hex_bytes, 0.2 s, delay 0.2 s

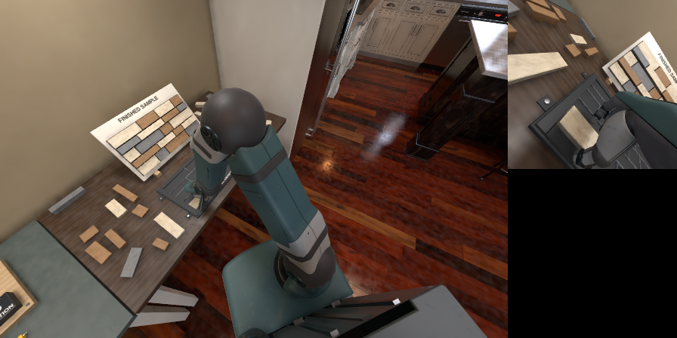R -231 719 395, 8 99 14, -87 0 49, 34, tips 14 13 125, 15 80 126, 6 43 74. Base. Camera 1573, 0 80 60, 100 0 0

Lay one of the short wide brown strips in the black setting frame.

86B8936BF7FD8447EFA558098047F3800800800800800800800800800
